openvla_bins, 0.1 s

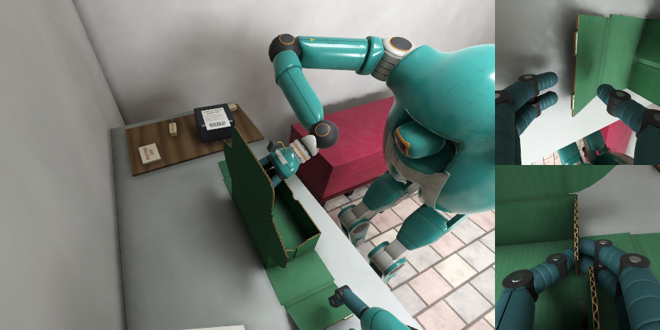R 5 58 653, -80 58 18, -33 -66 67, 0, tips 0 -7 145, 12 7 146, -12 6 147. L 165 268 419, -19 29 94, -34 -92 22, 41, tips 0 30 146, 12 -28 146, -12 -29 146. Base. Camera 530, 0 -72 -70

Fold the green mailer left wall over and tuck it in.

128 128 128 128 128 128 0 128 128 128 128 128 128 128 128 128 128 128 128 128 128 128 84 128 128 128 128 128 128 128 128 128 128 128 128
